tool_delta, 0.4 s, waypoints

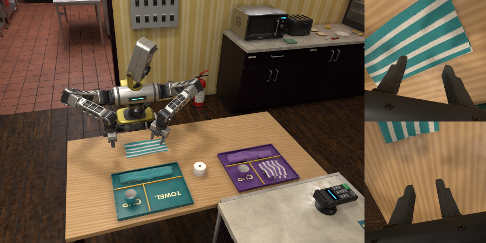R -351 1056 1238, -6 98 21, 29 22 -93, 32. L -107 1097 1323, -22 97 14, 88 26 -40, 54. Base. Camera 1178, 2 58 81, 100 -4 0

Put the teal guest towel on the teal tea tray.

R475484490489500500504 L495478509490492472508
